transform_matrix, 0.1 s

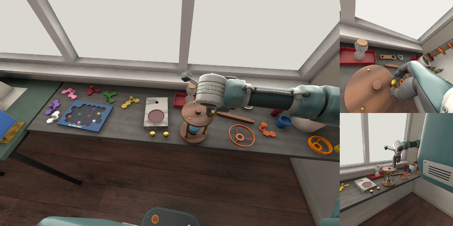R 503 -91 199, 1 3 -100, 79 -61 -1, 18, tips 14 29 125, 24 62 125, 7 63 125, -11 42 56, -22 41 51. Base. Camera 125 11 658, 59 11 -80, 18 -98 0
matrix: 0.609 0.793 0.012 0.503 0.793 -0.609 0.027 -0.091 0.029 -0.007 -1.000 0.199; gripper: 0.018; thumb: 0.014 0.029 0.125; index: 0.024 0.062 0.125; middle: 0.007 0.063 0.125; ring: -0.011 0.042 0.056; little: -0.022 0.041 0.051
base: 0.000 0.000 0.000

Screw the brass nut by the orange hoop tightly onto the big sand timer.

matrix: 0.879 0.477 0.012 0.502 0.477 -0.879 0.013 -0.092 0.016 -0.005 -1.000 0.196; gripper: 0.003; thumb: 0.016 0.042 0.121; index: 0.023 0.056 0.124; middle: 0.006 0.057 0.123
